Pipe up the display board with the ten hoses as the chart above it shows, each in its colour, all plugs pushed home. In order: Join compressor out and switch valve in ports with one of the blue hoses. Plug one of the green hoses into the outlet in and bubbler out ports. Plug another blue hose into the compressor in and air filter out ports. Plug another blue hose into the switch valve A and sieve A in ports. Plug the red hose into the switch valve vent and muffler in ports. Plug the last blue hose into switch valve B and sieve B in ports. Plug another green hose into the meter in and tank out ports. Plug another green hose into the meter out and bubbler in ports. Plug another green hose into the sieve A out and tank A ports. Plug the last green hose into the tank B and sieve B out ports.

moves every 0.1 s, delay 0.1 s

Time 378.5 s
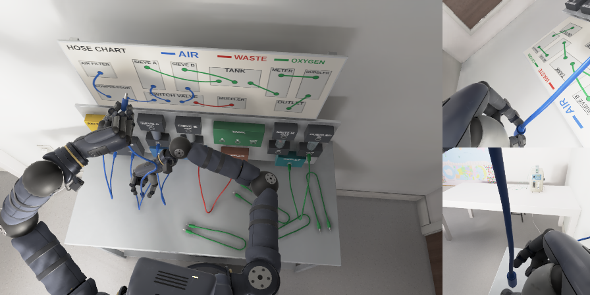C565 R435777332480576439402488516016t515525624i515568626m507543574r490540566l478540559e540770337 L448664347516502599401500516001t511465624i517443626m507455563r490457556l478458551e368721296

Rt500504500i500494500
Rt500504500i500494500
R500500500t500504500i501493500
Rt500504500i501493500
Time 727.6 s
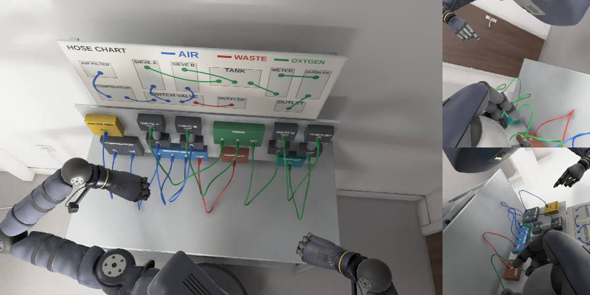C565 R569750283507591541401500515020t515523624i515571626m506544574r490540566l479539559e616747202 L440750326521591537412500548019t515477624i515429625m506456574r490460566l478461560e352742288

hold
hold
hold
hold
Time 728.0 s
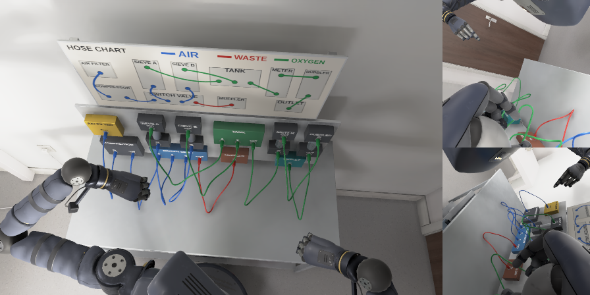C565 R569750283507591541401500515020t515523624i515571626m506544574r490540566l479539559e616747202 L440750326521591537412500548019t515477624i515429625m506456574r490460566l478461560e352742288

done
